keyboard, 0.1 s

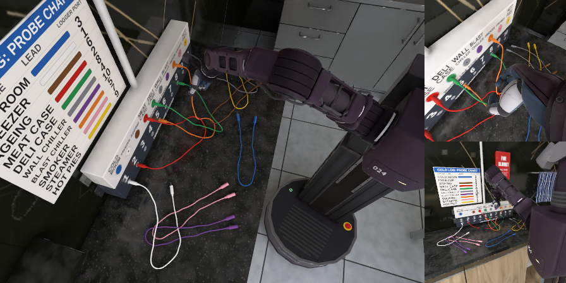R -96 678 581, -51 78 -36, 5 44 90, 13, tips 14 22 90, 14 57 91, 5 37 62, -8 34 56, -18 33 50. Base. Camera 903, -3 87 50, 100 3 0

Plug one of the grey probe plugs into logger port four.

B -28 -13 1.0
